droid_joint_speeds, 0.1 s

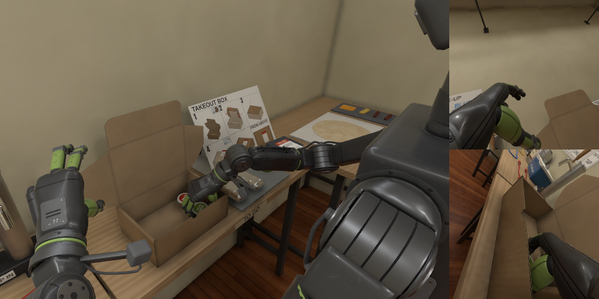R joints 50 11 -63 88 37 -63 -2, 511 77 829, 21 -7 -97, 46 89 3, 41, tips 15 17 124, 23 71 125, 6 74 125, -10 42 56, -22 42 51. L joints 11 27 41 112 98 -59 -31, 465 378 1128, 75 -56 -34, -41 1 -91, 89, tips 15 5 124, 24 -99 125, 6 -99 125, -10 -40 66, -21 -39 60. Torso joints 407. Base. Camera 23 506 1412, 59 -65 -49, -73 -68 2

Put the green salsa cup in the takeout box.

[0.01, 0.01, 0.01, 0.01, 0.01, -0.01, 0.00, 0.73, -0.015, -0.079, 0.013, 0.006, 0.027, 0.009, 0.001, 0.049, 0.006, 0.000, 0.000, 0.000, 0.000, 0.000, 0.000, 0.00, 0.00, 0.00, 0.00, 0.00, 0.00, 0.00, 0.08, 0.000, 0.000, 0.000, 0.000, 0.000, 0.000, 0.000, 0.000, 0.000, 0.000, 0.000, 0.000, 0.000, 0.000, 0.000, 0.000, 0.000, 0.000, 0.00]
